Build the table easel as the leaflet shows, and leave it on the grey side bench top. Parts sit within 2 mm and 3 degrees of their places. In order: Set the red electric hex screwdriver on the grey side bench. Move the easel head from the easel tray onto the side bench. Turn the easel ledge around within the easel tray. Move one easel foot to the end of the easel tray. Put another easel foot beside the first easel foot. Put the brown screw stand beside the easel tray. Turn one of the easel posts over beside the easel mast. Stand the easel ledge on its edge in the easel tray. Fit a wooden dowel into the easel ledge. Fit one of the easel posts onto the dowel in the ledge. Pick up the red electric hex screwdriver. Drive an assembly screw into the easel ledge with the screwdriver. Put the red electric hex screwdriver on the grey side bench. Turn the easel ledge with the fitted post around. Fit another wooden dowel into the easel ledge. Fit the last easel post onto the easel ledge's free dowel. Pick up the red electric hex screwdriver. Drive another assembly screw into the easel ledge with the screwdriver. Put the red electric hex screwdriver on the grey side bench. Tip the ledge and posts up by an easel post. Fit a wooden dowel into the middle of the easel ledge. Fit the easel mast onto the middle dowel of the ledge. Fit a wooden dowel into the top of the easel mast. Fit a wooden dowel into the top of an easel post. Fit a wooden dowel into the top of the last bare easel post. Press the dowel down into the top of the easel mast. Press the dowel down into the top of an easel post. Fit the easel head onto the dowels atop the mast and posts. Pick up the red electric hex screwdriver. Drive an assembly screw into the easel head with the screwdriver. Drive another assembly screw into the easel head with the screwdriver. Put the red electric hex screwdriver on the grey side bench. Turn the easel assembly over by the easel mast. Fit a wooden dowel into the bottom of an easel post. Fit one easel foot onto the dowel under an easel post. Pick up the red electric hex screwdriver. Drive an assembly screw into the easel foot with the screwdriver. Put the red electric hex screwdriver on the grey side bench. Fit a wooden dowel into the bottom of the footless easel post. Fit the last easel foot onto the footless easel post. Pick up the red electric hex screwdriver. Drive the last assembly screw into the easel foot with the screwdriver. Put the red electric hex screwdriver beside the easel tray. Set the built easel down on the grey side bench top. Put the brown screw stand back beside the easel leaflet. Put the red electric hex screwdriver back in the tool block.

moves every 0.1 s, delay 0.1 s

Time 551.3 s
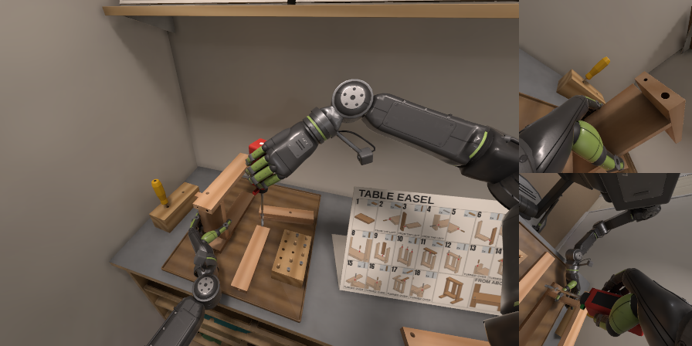C538 R496570342448573545441509419036t515521624i521572625m504571625r487569622l472568609e597547306 L462633362541498591591501459086t515505624i521396625m504412627r487407623l471404607e433632241 E487538

R456467506501506501500e465477518
R456468507501506501500e463475515
R456470509501507500500e459477514
R457474511500507500500e459480511
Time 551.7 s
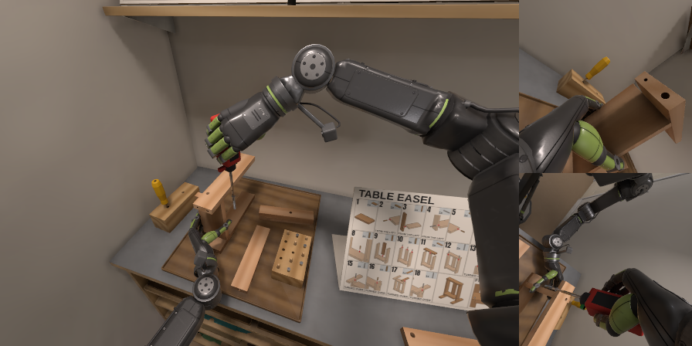C538 R477557346453573551434509426036t515521624i521572625m504571625r487569622l472568609e580537314 L462633362541498591591501459086t515505624i521396625m504412627r487407623l471404607e433632241 E487538

R463482515501506501500e464485508
R470490518501505500500
R479497516501504500500
R486499512501503500500
